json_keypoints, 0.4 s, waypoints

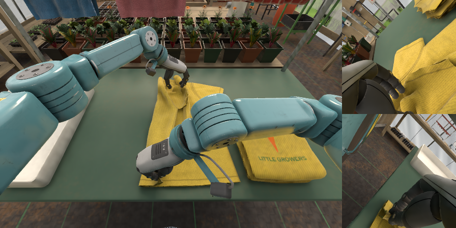R 316 34 60, 0 0 -100, -1 100 0, 0, tips 15 42 125, 21 50 126, 2 47 125. L 680 -20 48, 9 1 -100, -28 96 -2, 36, tips 15 -21 124, 21 -72 125, 4 -73 125. Base. Head 0 50. Camera 198 0 436, 64 0 -77, 0 -100 0
{"right": {"points": [315.8, 34.1, 180.5, 315.7, 23.6, 60.5, 315.5, 43.6, 60.4], "thumb": [14.7, 42.0, 125.1], "index": [21.5, 50.2, 125.6], "middle": [2.3, 46.7, 124.9]}, "left": {"points": [669.8, -21.1, 167.9, 672.6, 6.5, 47.9, 688.2, -47.2, 48.9], "thumb": [15.2, -21.4, 124.1], "index": [21.4, -72.2, 125.1], "middle": [3.9, -72.5, 125.1]}, "base": [0.0, 0.0, 0.000], "head": [0.000, 0.874]}

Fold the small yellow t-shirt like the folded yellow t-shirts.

{"right": {"points": [316.0, 33.7, 180.2, 315.8, 23.1, 60.3, 315.6, 43.1, 60.2], "thumb": [19.0, 77.1, 107.2], "index": [18.1, 26.9, 114.0], "middle": [5.4, 37.0, 119.1]}, "left": {"points": [653.4, -21.0, 156.7, 672.7, 5.9, 38.1, 688.3, -47.6, 41.6], "thumb": [14.9, -20.8, 124.2], "index": [21.5, -72.1, 125.2], "middle": [4.0, -72.8, 125.1]}, "base": [-0.6, 0.0, 0.000], "head": [0.000, 0.872]}
